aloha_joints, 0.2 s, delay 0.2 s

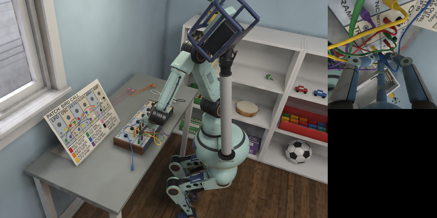R joints -45 11 126 -52 70 139, 312 94 863, 25 -67 -70, 43 -57 70, 11, tips 0 -17 147, 14 6 148, -7 0 145. Torso joints 122. Base. Camera 155 1247 1787, 6 -81 -58, -99 -12 7
[-0.782, 0.198, 2.203, -0.916, 1.229, 2.429, 0.08, 0.000, -0.017, 0.147, 0.014, 0.006, 0.148, -0.007, 0.000, 0.145, 0.122, 0.000, 0.000, 0.000]

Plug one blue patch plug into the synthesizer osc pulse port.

[-0.781, 0.252, 2.191, -0.925, 1.206, 2.460, 0.00, 0.000, -0.016, 0.146, 0.002, -0.001, 0.141, 0.000, 0.005, 0.142, 0.122, 0.000, 0.000, 0.000]
